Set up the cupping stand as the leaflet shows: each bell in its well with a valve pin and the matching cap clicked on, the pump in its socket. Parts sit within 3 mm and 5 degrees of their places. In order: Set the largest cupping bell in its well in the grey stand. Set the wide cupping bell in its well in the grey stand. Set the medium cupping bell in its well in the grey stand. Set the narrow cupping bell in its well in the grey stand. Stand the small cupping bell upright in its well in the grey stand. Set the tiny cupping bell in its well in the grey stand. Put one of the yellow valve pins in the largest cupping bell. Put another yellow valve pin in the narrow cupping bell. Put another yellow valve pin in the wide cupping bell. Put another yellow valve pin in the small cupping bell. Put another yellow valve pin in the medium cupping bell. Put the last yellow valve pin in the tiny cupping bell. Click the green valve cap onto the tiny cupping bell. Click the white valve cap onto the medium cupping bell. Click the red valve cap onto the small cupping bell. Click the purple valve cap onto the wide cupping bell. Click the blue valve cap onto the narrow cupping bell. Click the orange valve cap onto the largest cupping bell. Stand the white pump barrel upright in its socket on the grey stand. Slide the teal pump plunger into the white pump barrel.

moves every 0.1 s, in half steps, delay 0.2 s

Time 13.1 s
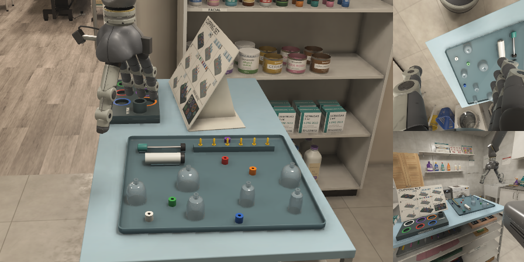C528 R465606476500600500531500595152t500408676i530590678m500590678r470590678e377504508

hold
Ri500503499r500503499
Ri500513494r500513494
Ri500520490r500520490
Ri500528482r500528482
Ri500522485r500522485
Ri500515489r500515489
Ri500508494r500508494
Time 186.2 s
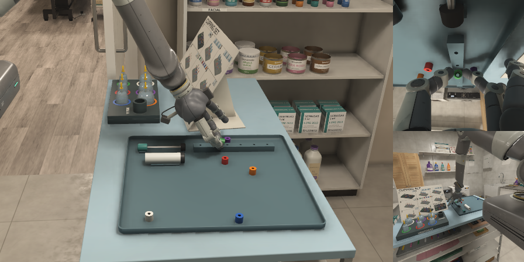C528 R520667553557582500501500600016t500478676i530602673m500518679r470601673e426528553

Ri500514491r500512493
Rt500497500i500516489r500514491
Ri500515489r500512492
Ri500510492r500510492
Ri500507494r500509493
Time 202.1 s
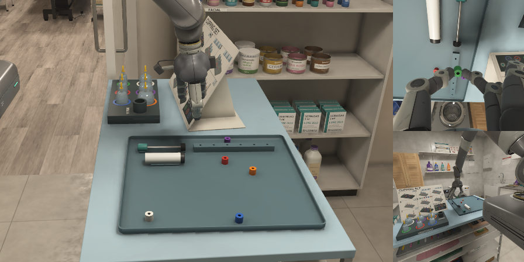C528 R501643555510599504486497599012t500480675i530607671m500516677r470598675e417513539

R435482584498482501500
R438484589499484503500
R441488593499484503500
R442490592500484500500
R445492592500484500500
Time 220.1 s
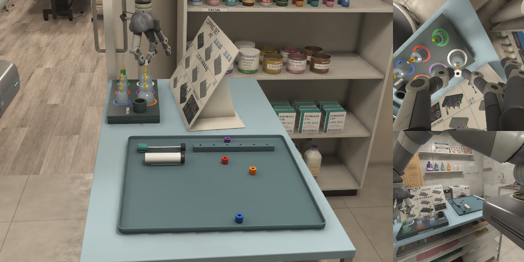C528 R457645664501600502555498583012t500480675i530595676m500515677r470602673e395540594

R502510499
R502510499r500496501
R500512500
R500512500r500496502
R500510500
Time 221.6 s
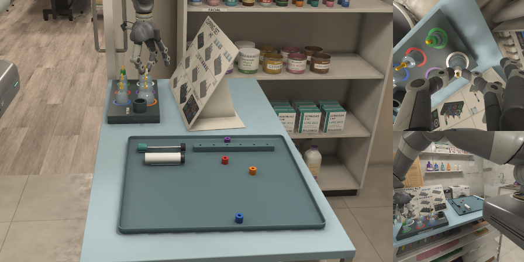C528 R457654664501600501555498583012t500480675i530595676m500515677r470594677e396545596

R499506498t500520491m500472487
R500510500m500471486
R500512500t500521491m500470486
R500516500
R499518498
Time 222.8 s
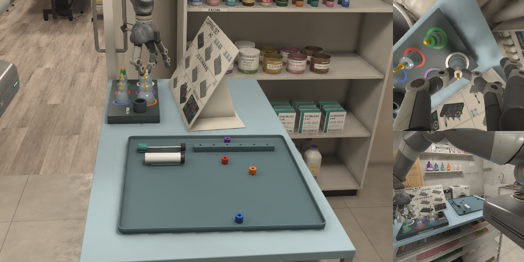C528 R457655664501600502555498583011t500481675i530595676m500515677r470594677e397545596

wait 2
R500502500t500510496m500483493
R500500500t500501500m500499500
Rt500499500m500501500
R499496498t500498500m500503500
R499478498t500497500m500503500
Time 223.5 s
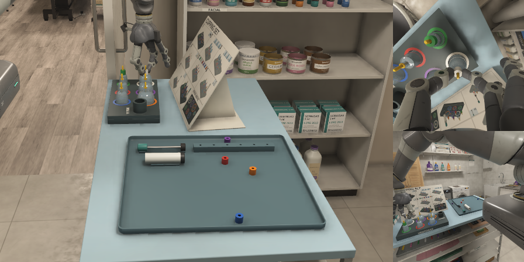C528 R458655664501600502555498583013t500479675i530595676m500516678r470594677e397545596

R500458496t500491500i500509496m500510500r500509496e490482495
R504440476500496500500t500489500i500519490m500512500r500517491
R509434451500494500500t500492500i500523486m500509500r500523486
R515452424500492500500i500519487r500519487
R517476404498492501500r500512491
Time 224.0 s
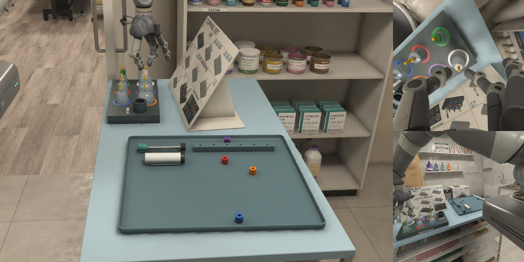C528 R458647662501600501554498584029t500472675i530603673m500525678r470602673e395540594

R517498397498492501500i500507494r500508493
R517510397498490501500i500504496
R519514395498490501500e507464462
R520516397500492500500i500504496r500502498e507470462
R518518398500492500500
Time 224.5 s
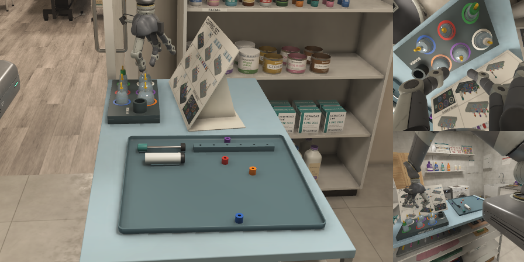C528 R462641637501600502547498588038t500468675i530621660m500529678r470622659e395523580

R518518398498492501500
R520516397497492499500
R518518398497492499500
R518518398500492500500
R521516399500492500500
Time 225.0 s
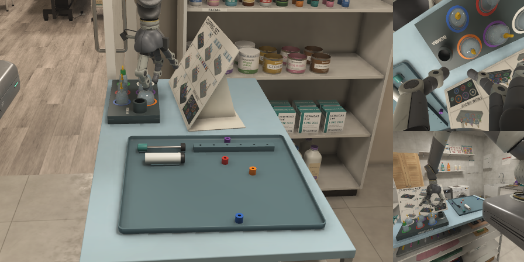C528 R468646608501600502539498592038t500468675i530621660m500529678r470624657e399516569

R525516398498492501500
R526518400498492501500e526496467
R529518401500492500500e529500467
R533518403500492500500
R539518401499492498500
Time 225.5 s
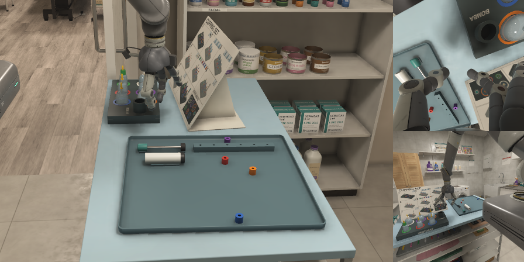C528 R474651580500600502531498595038t500468675i530621660m500529678r470624657e406513557

R544516405499492498500
R553516412500492500500
R560516416500492500500
R572514428500492500500
R583512440500492500500
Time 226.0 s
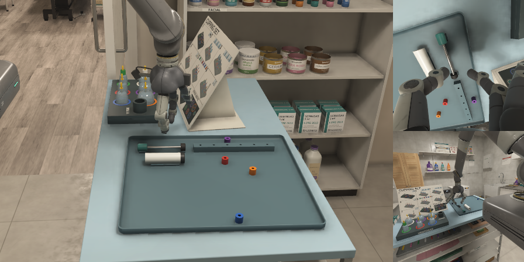C528 R484655556501600502524498597038t500468675i530621660m500529678r470624657e417515546

R592512455499492498500e554550484
R597512469499492498500e553558490
R596512476499492498500e553564487
R590516478501492497500e551564484
R569520482502494499500
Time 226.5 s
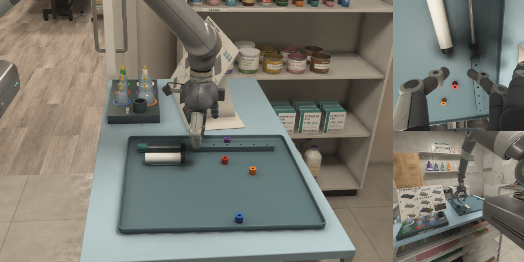C528 R509659539500600502515498599038t500468675i530621660m500529678r470624657e432528539

R543522489
R519514497501498497500
R504504500
hold
hold
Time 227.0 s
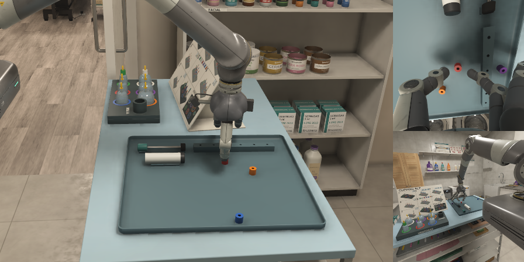C528 R525664535499600503510498599038t500468675i530621660m500529678r470624657e442542535

R500510500t500503500i500504496m500496500
R500522500t500504501m500495500
R500526500
R500522500t500504500i500504496m500495500
R500514500t500505500m500495500
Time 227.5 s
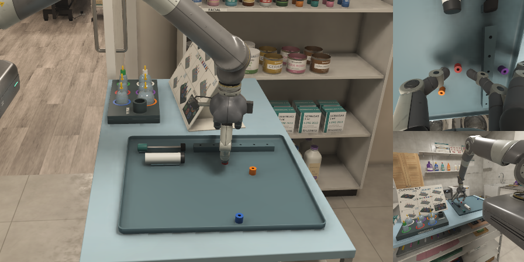C528 R525665535500600503510497599035t500469675i530621661m500528678r470624657e443543535

R500510500t500505500m500495500
Rt500505500m500495500
Rt500505500m500495500
Rt500505500m500495500
Rt500505500m500495500
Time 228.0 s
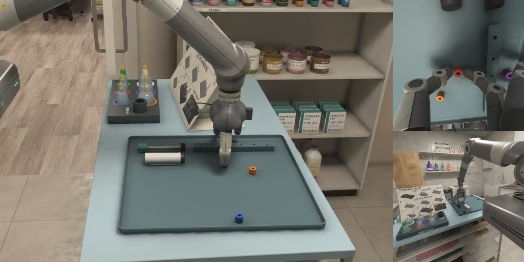C528 R525670535500600503510497599022t500475676i530620661m500521678r470624657e444545535

Rt500502499m500496498
Rt500508496i500502498m500487494r500495504
R500496500t500514494i500498502m500478490r500493506
R500478500t500516493i500494504m500477489r500492506
R496456500t500515494i500493505m500477490r500492506
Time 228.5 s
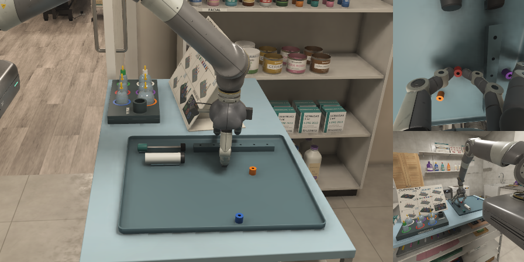C528 R525670535500600503510497599014t500479676i530619662m500516678r470624658e444545535

R479434509500498500500i500493505r500492506
R457424518500496500500i500492505r500492505
R433438529500496500500i500492505r500492505
R413462539498496501500i500493504r500492505
R409478551499496503500i500493504r500492505e441442531
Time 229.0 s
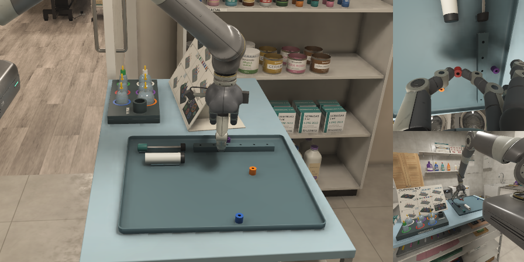C528 R522659536501600503509497600012t500480675i530611668m500516677r470613666e437534536

R414486562499496503500i500494503r500492504
R419490573499496503500i500495503r500492504
R425490579498494501500i500496502r500493504
R431490582500494500500
R435488587501496502500
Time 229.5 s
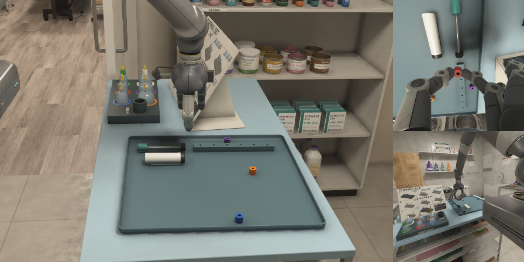C528 R499651550501600503505497600012t500480675i530601674m500515677r470601673e421518543

R437488588499496503500
R438488589499496503500i500498500r500499500
R440488591501496502500
R442488592500494500500i500498501e462492536
R443488593500494500500e463496538
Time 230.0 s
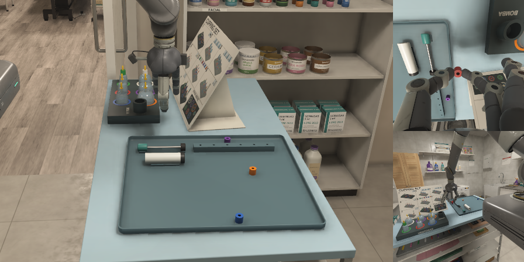C528 R479647576500600502500498600012t500480675i530597676m500515677r470595676e409512551

R443490593501496502500e467498533
R445488592501496502500
R447488591500494500500
R445488592500494500500
R443490593501496502500
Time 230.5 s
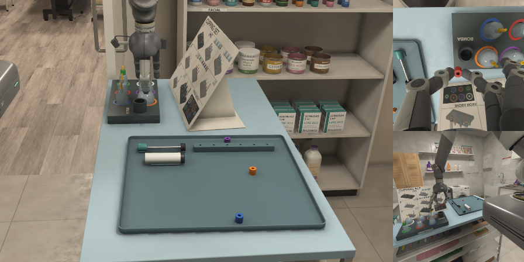C528 R463644602500600502496498600012t500480675i530595676m500515677r470594676e399510560

R446490594501496502500
R447490591500496500500
R446496589500496500500
R450504585502494499500
R465516560e485522536
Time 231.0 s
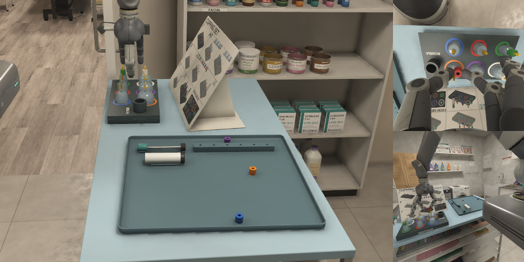C528 R449641625500600502492498600012t500480675i530595677m500515677r470594676e392513570

R479524535
R490518514
hold
hold
hold
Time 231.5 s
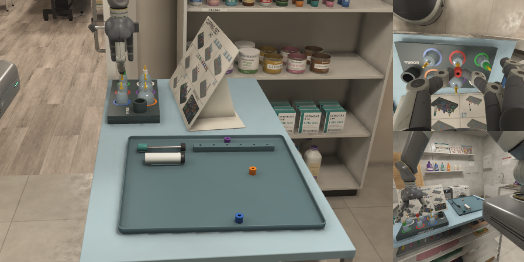C528 R439645642500600502489498599012t500480675i530595677m500515677r470594676e389518578

hold
R503504501
R502508499
R500512500
R500512500
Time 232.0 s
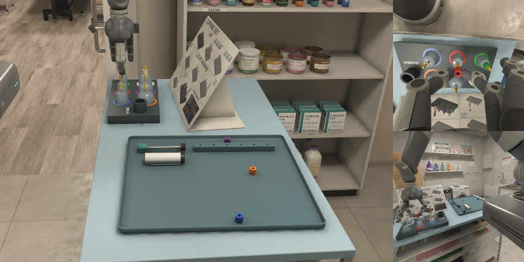C528 R439646642500600503489497599012t500480675i530595677m500515677r470594676e389518578

R500512500
R499510498
R499510498
R500510500
R500512500
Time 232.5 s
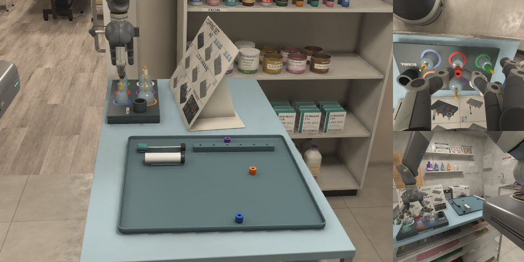C528 R439649642500600503489498599012t500480675i530595677m500515677r470594676e390519579

R502510499
R502510499
R500510500
R500512500
R499514498
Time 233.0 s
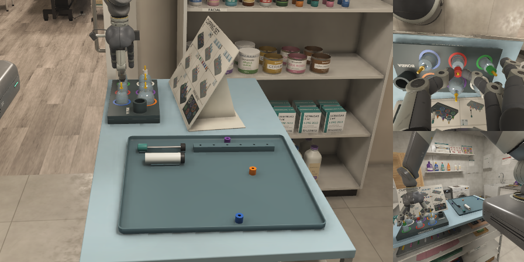C528 R439652642500600503489497599012t500480675i530595677m500515677r470594676e391520580

R497512499
hold
hold
hold
R502502499
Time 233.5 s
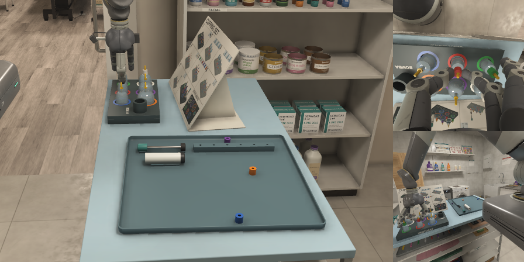C528 R439654642500600503489497599012t500480675i530595677m500516677r470594676e391522581

R500506500t500519492m500471486
R499510498t500520492m500470485
R499512498
R502514499m500470485
R502516499
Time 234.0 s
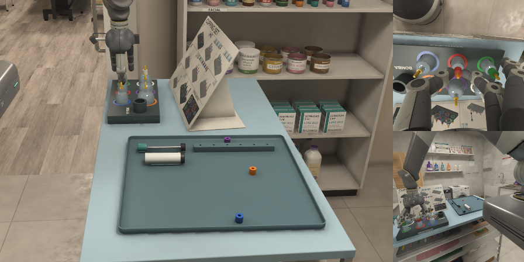C528 R439655642500600503489497599012t500480675i530595677m500515677r470594676e392522581

R502516499
R502518499
hold
hold
R502508499
R502500499
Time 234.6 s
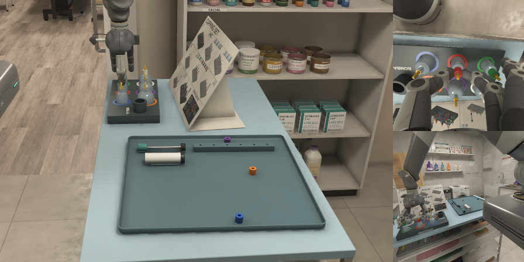C528 R439655642500600503489497599011t500480675i530595677m500515677r470594676e392522581

hold
R499502498
hold
hold
R502500499t500515494m500477490
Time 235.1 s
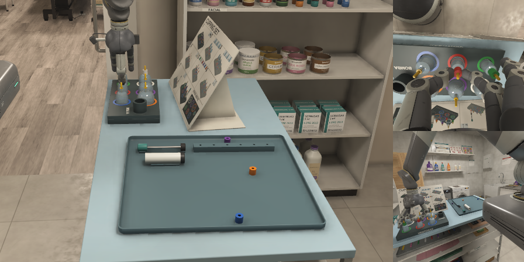C528 R439655642500600503489497599012t500480675i530595677m500515677r470594676e392522581

Rt500505498m500492497
R502498499t500499500m500501500
R502496499t500498500m500502500
R505482497t500497500m500502500
R514464489t500496500m500503500
R537454469501508502500t500489500i500514492m500512500r500514492
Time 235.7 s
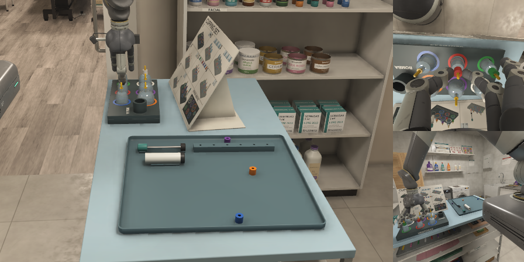C528 R439655642500600503489497599015t500479675i530595677m500517677r470594676e392522581

R559454448501516502500t500491500i500517491m500511500r500520489
R568454435501526502500i500517490r500520488
R561456425500534504500i500516489r500514490e511476465
R553462416500536504500i500511491r500512491e507476462
R549470409502536503500i500510491e506476458
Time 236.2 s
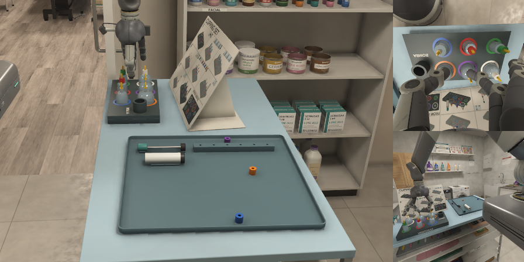C528 R451643631500600504501496600036t500469676i530610668m500528677r470612667e394516572

R547478403502536503500i500506495r500506495
R549484402500536504500
R548492405500536504500r500501499
R549496402500536504500
R548498405502536503500
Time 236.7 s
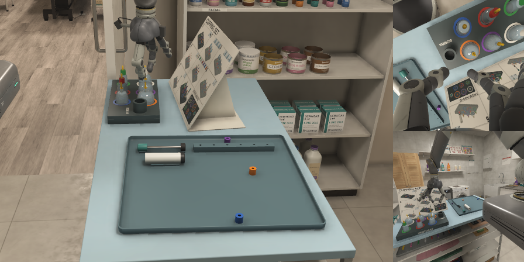C528 R465635606498600506535495593038t500468675i530625657m500529678r470623658e397510561

R550500404501536502500
R551502405500536504500e525506484
R553504404500536504500
R558508408501536502500i500500499
R563512412501538502500
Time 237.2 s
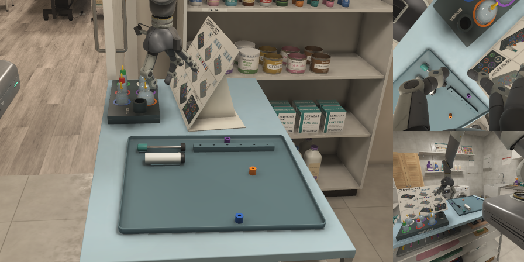C528 R479635580497600509566495575038t500468675i530624657m500529678r470625657e403509553

R573518425502538503500i500501499
R583526440502534503500i500505496
R589536464501526502500i500505496
R592542491500518500500i500503497
R591550515
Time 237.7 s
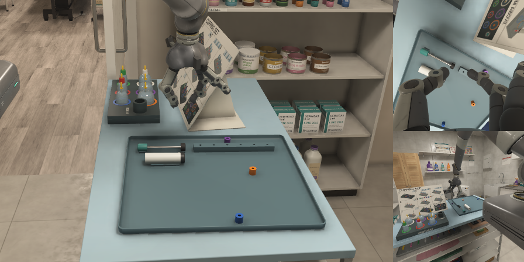C528 R498639558497599511588497548038t500468675i530622659m500529678r470625657e417517549

R587560528e565590516
R576566530501500497500i500503497e557592515
R565568527
R548558519
R530544514
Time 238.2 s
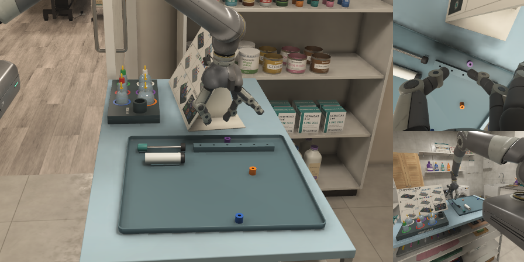C528 R522654561496599511592499540038t500468675i530622659m500529678r470625657e436541552

R514524510i500503497
hold
hold
hold
R500510500t500503500i500502498m500497500
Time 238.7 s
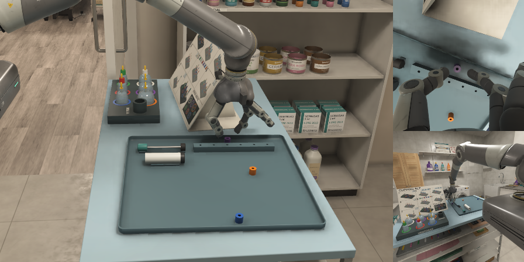C528 R529664564497599511592498540038t500468675i530623659m500529678r470625657e442553552

R497520499t500504500m500496500
R499524498
R500522500t500504500i500503497m500496500
R500516500t500504501m500496501
R500510500t500504501
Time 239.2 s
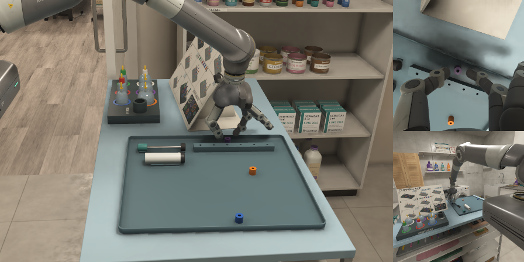C528 R529667564498599512591497540032t500471675i530621660m500526677r470625657e443554552

Rt500504500m500496500
Rt500505500m500495500
Rt500506500m500494500
Rm500495500
Rt500505500m500495500
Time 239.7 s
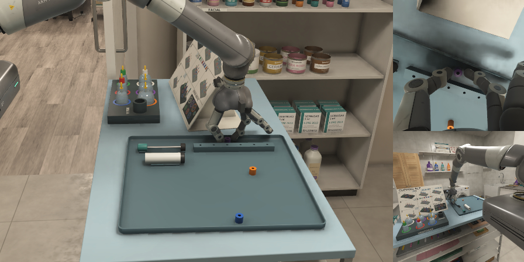C528 R529670564498599512591497540023t500475676i530621660m500522678r470625657e443555552

Rt500503499m500495498
Rt500509496i500501499m500486494r500495504
Rt500514494i500497502m500477490r500493506
Rt500516493i500493505m500476489r500493506
Ri500493505m500475489r500492506
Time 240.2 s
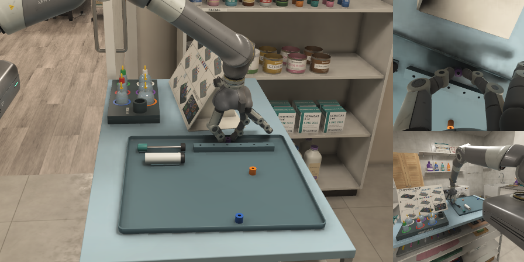C528 R529670564498599512591497540014t500480676i530620661m500517678r470624658e443555552

Rt500516494i500496503m500476489r500492506
Ri500499501r500492506
Rr500492505
R499498498i500501499r500492505
R492482495r500492505
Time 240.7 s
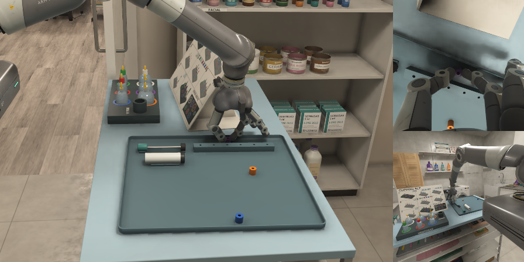C528 R529670564498599512591497540012t500481675i530607671m500516678r470613666e443555552

R484462489r500492505
R463440476i500497502r500493504
R445428466i500495503r500496502
R435422466
R428424473i500498501r500498500e441414497
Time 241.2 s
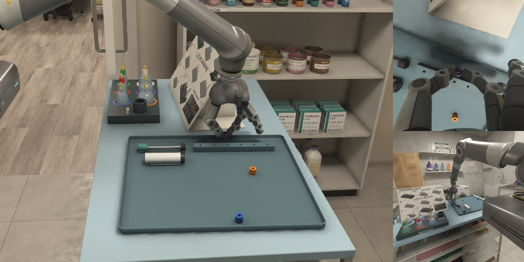C528 R526664562498599512591497540012t500481676i530608670m500516678r470602674e439546551

R420428487499496503500i500498501r500498501
R415434505499490503500
R412446526499488503500i500498501r500497501
R412460547498486504500
R418478569498486504500
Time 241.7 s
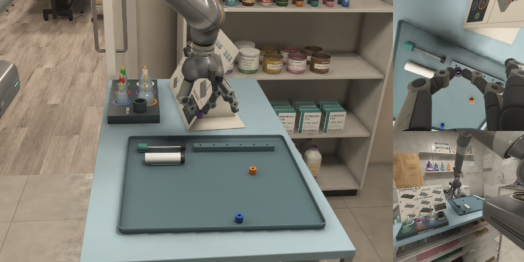C528 R504642556499599512590496543012t500481676i530603673m500516678r470597675e422521549

R429490581499488503500i500498501
R441498593499488503500
R452504600498488501500e473500539
R460506604499488503500e479508545
R465504605499488503500
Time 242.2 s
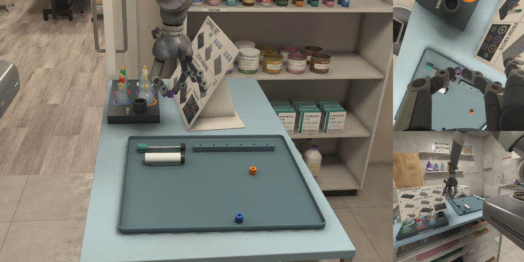C528 R483636575496599512584497553012t500481676i530601674m500516678r470594676e406511553

R469504603501488502500
R472504604502488499500
R471504607502488499500
R472504608500488500500
R473506605500488500500
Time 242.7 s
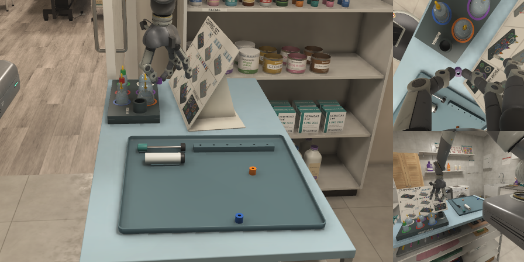C528 R475637601494599511579498562012t500481676i530600674m500516678r470594676e402514564

R467510604503488501500e488530548
R464514599502488499500e487532546
R463520590502488499500e491532541
R468524565502492499500e494526532
R478522540502496499500
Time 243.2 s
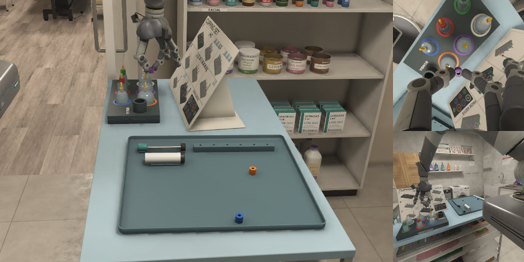C528 R466640630493599510571498571012t500481676i530600674m500516678r470594676e399523577

R489512516
R498504504
hold
hold
hold
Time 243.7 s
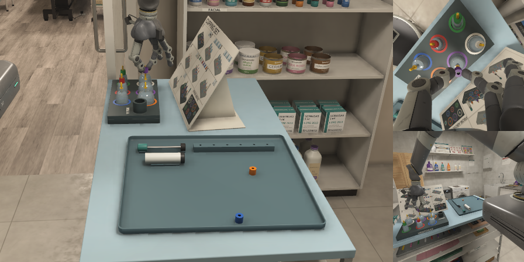C528 R460644643493599510567498574012t500481676i530600674m500516678r470594676e398527582

R499502498502500499500
R499508498503500498500
R499510498502500496500
R499510498502500496500
R497510499
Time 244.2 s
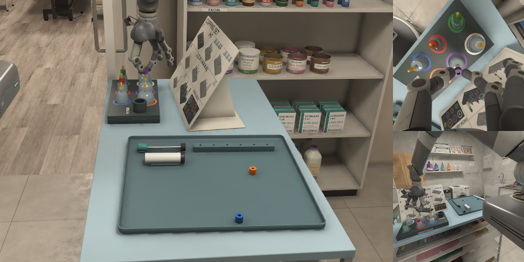C528 R459646643494599511567496574012t500481676i530600674m500516678r470594676e398526582

R499512498
R502512499
R500510500
R500510500
R499512498
